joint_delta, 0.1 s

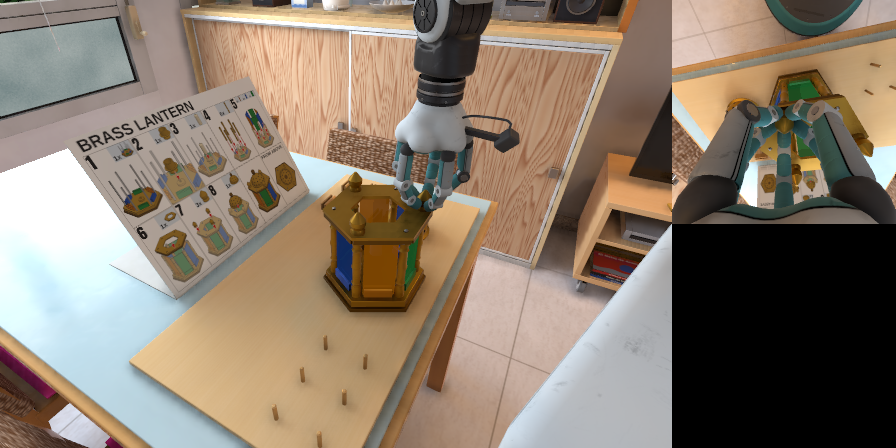R joints 14 15 130 0 35 -59, 444 -95 182, 0 0 -100, 70 71 0, 18, tips 0 -16 147, 16 -5 146, 10 14 146, -10 14 146, -16 -5 146. Torso joints 693. Camera 146 330 488, 63 -52 -58, -64 -77 -1

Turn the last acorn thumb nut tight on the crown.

R499500499500502770485t500511494i485505492m491488492r508488492l515505491
